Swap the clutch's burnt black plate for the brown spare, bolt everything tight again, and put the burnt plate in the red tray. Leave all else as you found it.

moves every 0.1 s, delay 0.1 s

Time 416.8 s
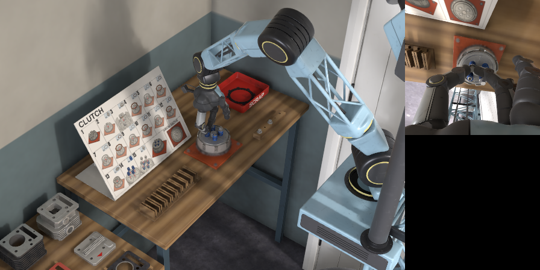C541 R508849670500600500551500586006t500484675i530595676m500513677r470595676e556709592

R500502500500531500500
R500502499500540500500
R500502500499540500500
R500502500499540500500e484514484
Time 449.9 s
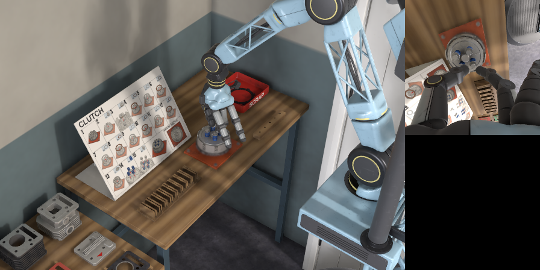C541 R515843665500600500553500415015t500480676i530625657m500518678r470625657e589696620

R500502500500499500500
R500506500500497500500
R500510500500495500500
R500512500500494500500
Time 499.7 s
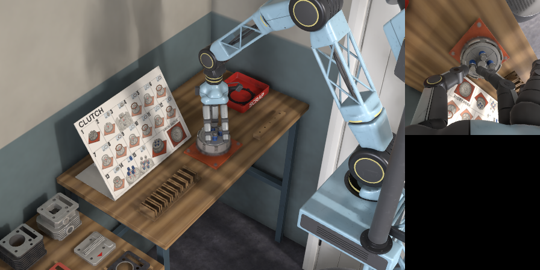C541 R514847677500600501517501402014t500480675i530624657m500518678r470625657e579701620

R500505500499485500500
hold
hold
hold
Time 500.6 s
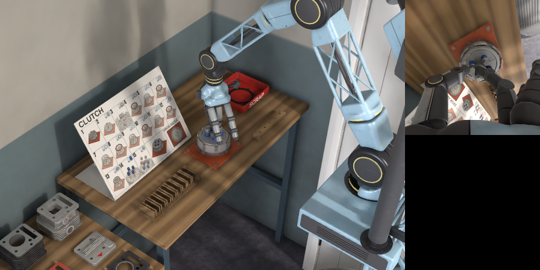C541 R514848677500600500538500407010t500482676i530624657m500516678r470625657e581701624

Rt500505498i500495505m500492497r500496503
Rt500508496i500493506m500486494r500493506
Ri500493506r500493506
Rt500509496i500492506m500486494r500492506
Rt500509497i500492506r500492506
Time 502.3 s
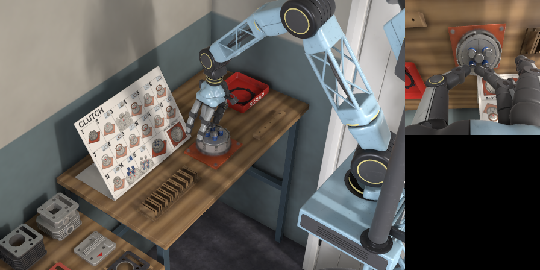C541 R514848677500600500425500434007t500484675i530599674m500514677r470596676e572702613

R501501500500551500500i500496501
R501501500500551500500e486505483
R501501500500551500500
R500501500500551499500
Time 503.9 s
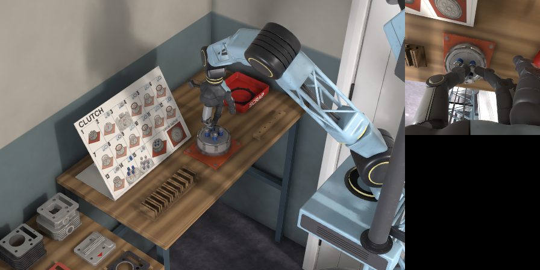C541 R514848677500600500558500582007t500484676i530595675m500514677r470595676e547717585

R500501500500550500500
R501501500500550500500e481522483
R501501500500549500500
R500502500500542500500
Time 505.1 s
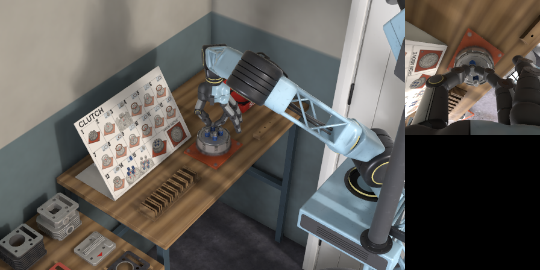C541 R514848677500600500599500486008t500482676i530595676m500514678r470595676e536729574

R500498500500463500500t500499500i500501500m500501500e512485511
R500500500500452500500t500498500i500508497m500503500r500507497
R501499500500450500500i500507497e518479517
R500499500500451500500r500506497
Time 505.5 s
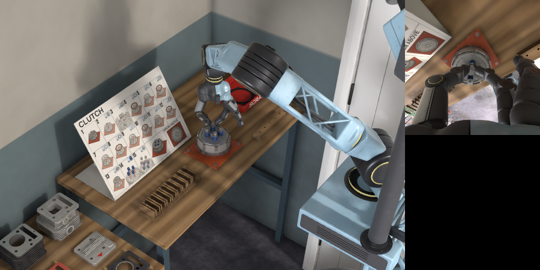C541 R514847677500600500596500529011t500481676i530597675m500515677r470596676e540724578

R500500500500450500500i500512493r500513492
R500500500500449501500i500517490m500501501r500516490e518483519
R500499500499449501500i500516490r500515490
R500499500500449500500i500511492r500512492
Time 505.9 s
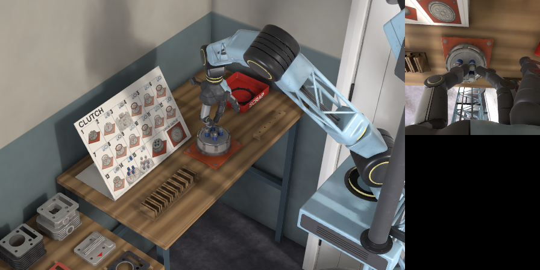C541 R514847677500600500554500584014t500480676i530610668m500517677r470609668e548716585

R500499501500449500500i500506495r500508494
R501500500500449500500i500505495r500506495e517488518
R500500500500449500500i500504497r500504497
R500500500500449500500
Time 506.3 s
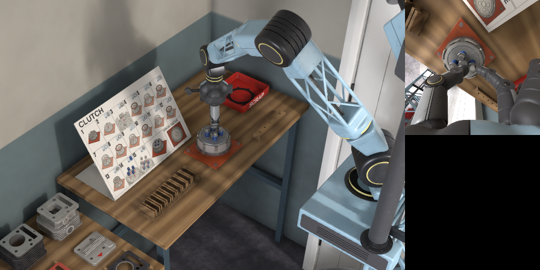C541 R514847677500600500484500599014t500480676i530622660m500518678r470623659e555710593

R500499500500449500500i500502498r500503497
R500500500500449500500e515491516
R500500500500449500500
R500500500500449500500
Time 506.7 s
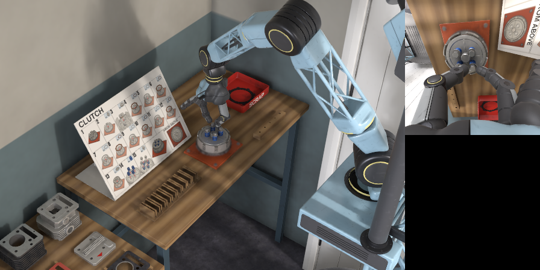C541 R514847677501600500423500563014t500480676i530624657m500518678r470624657e562706600

R501500500499449500500e514494516
R500500500500449500500
R500500500500449500500
R500500500500449500500
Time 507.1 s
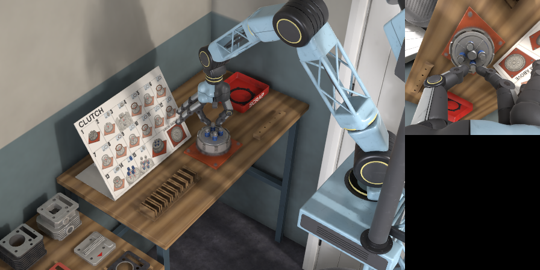C541 R514847677501600500400501496014t500480676i530624657m500518678r470625657e568703606

R501499500500449500500e512496514
R500500500500449500500
R500500500500449500500
R500500501499450500500
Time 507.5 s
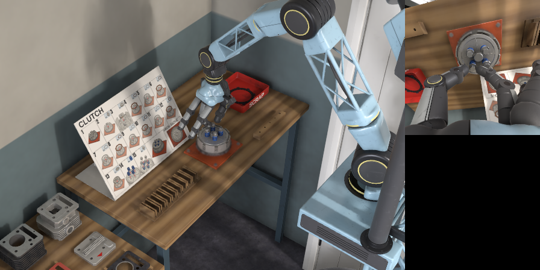C541 R514847677501600501428501430014t500480676i530625657m500518678r470625657e573702612

R500499500499451500500e511498513
R500500500500451501500
R500501500500451501500
R501501501500452500500
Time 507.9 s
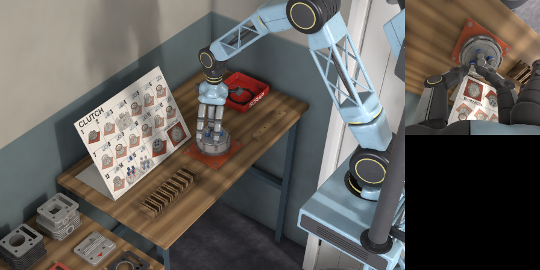C541 R514847677500600500491500400014t500480676i530625657m500518678r470625657e578701618

R500503500500467500500
R500505499500485500500
R500504499
hold
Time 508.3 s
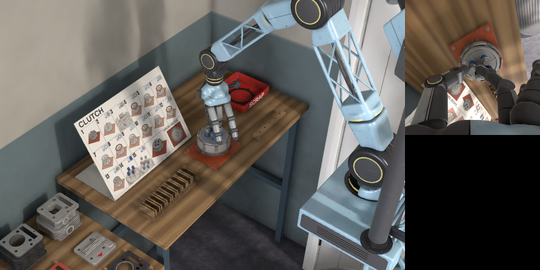C541 R514848677500600500538500407014t500480676i530625657m500518678r470625657e581701623

hold
Rt500501500m500499500
R500500501t500505500m500495500
hold
Rt500505500m500494500
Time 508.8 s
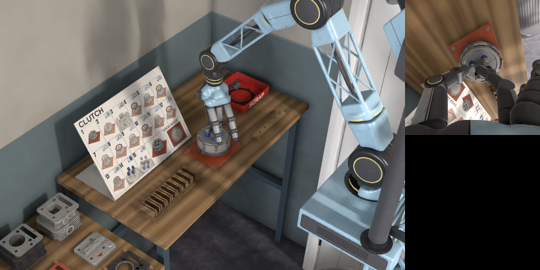C541 R514849677500600500538500407013t500481676i530625657m500517678r470625657e580701623

R500500500t500502499i500500501m500495498r500499501
R500500500500504500500t500504498i500497503m500491496r500495504
R500500500500520500500i500494505r500493506e493500491
R500500500500539500500t500507498i500493506m500490497r500493506
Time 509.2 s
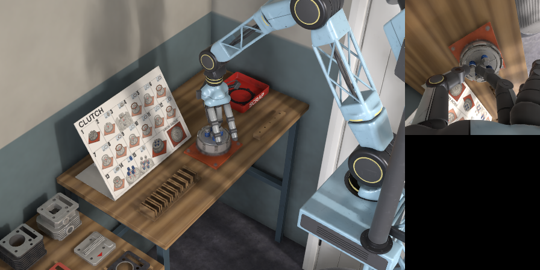C541 R514849677500600500533500406009t500483676i530624658m500515678r470622659e580701623

R500500500500549500500i500492506m500489496r500492506
R500501500500552500500t500508497i500492506m500489496r500492506
R500501500500552500500t500509497i500492506m500488495r500492506
R500501500500551500500i500492505m500486495r500492505e486503483
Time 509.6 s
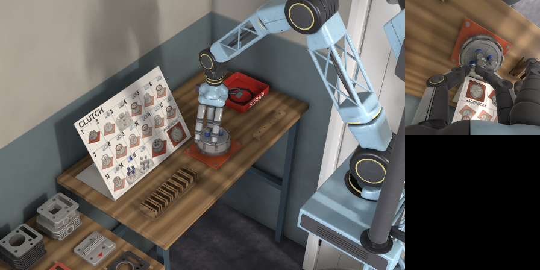C541 R514849677500600500466500406007t500483676i530614665m500514678r470613666e576702618

R500501500500551500500t500510496i500492505m500486494r500492505
R500501500500551499500i500492505m500485494r500493504
R500501500500551499500i500492505r500492504
R500501500500551499500t500511496i500492505r500493504
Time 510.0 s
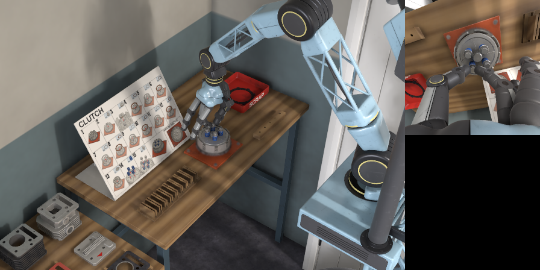C541 R514848677500600500412500452007t500484676i530605671m500514678r470605671e571703612

R501501500500551500500i500493503r500493503e485505483
R501501500500551500500i500495502r500494503
R501500500500551499500
R500501500500552499500i500497501
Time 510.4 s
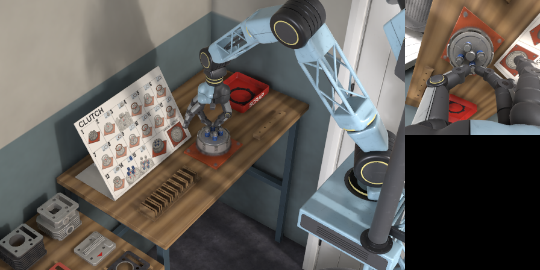C541 R514848677500600500402500522007t500484676i530597675m500514678r470596675e565704605

R500501500500552499500e483509481
R501501500500551500500
R500501500500551500500
R501501500500551500500e482512481
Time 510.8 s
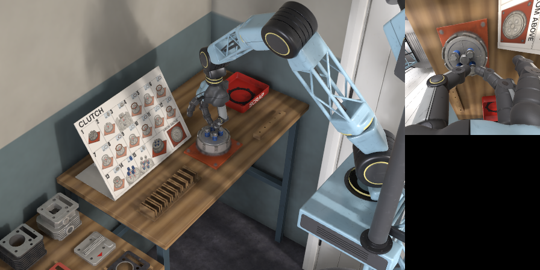C541 R514848677500600500442500581007t500484676i530595676m500514678r470595676e559708598

R500501500500551499500
R501501500499551499500
R501501500499551500500
R501501500500551500500e480516481
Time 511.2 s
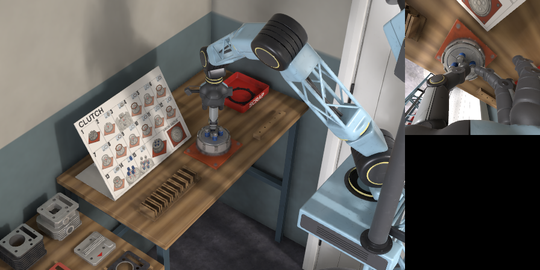C541 R514848677500600500511500599007t500484676i530595676m500514678r470595676e552712591

R501501500500551499500
R500501500500551499500
R501501500500551500500e481520482
R501502500500550500500
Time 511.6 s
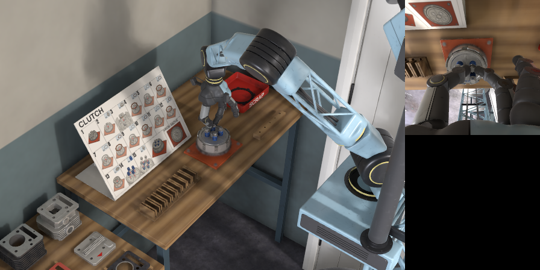C541 R514848677500600500574500567007t500484676i530595676m500514678r470595676e545719583

R501501500500549500500
R501501501499549500500e482522485
R501502500500546500500
R501502500500530500500
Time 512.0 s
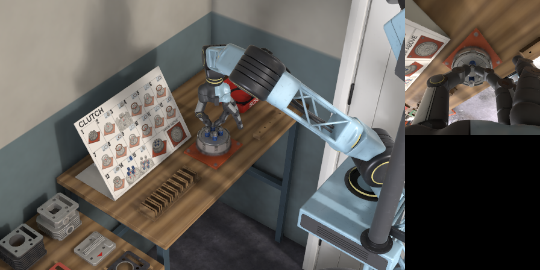C541 R514848677499600500600501504007t500484676i530595676m500514678r470595676e538727576

R501501500500512500500
hold
hold
R501500501t500508496m500489496
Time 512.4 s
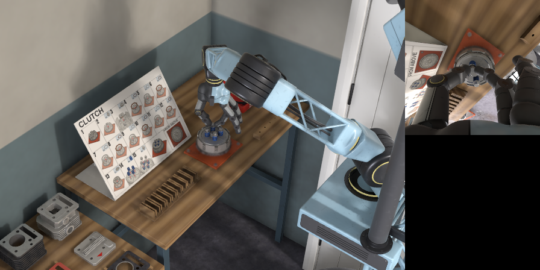C541 R514848677500600500599500485007t500484676i530595676m500514678r470595676e535731573

R501498501t500503499m500496499
R501497500t500499500m500501500
R501495500500497500500
R501496500500481500500t500499500
R500498500500462500500m500501500e513484512
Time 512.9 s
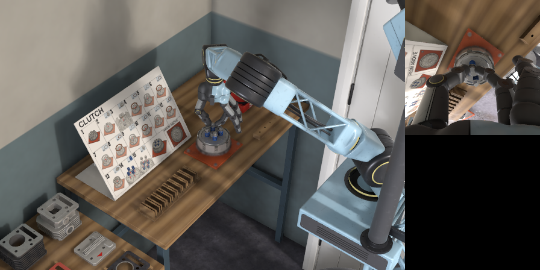C541 R514847677500600500599500487010t500482677i530595676m500515678r470595676e535730574

R500500501500452500500t500497500m500503500
R500500500500451500500t500496500
R500499500500451500500e518480517
R500499500500450500500t500498499i500509496r500508496
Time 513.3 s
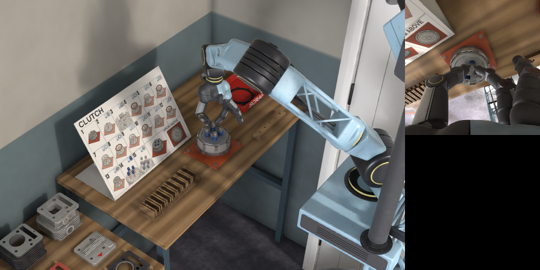C541 R514847677500600500590500544013t500480677i530595676m500517678r470595676e542722579

R500500499500449500500i500513493r500513493e518482518
R500500499500449500500t500499500i500513493r500513493
R500500500500449500500i500508495e517485518
R500500500500449500500
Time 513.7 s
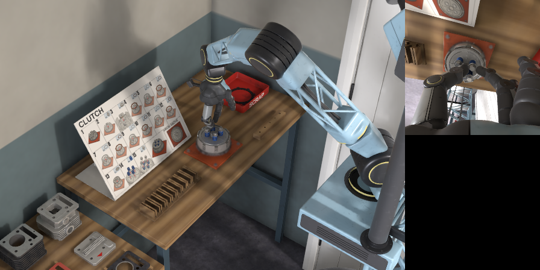C541 R514847677500600500538500592015t500480676i530605671m500518678r470605671e549715586

R501500500500448500500i500509494r500509494
R501499500499448500500t500501500i500512492r500512491e517488518
R500499500499449500500i500513491r500513491
R499500500500449500500r500509493
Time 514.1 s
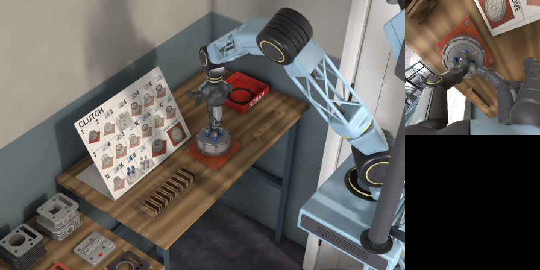C541 R514847677500600500467500594015t500479676i530615665m500518678r470614665e556709594

R500500500500449501500i500505496r500506495
R503500502500449501500e515492517
R501500501500449500500r500501499
R500500499500449500500
